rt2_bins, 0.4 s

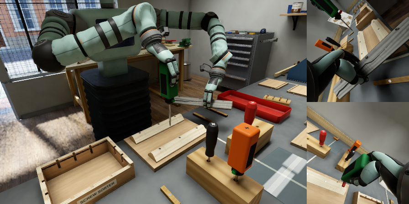R 536 -53 1078, 3 13 -99, 99 -17 1, 37, tips 8 16 104, 18 63 105, 4 67 105. L 503 191 908, 0 0 -100, -42 91 0, 42, tips 13 -11 104, 18 -65 105, 3 -66 105. Base. Camera 933 -387 1251, -75 51 -43, 58 81 -5

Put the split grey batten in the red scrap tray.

0 128 128 128 128 128 128 185 128 128 128 128 128 128 128 128 128 134 133 131 128 128 71 170 128 128 128 128 128 128 128 128 128 128 128 128
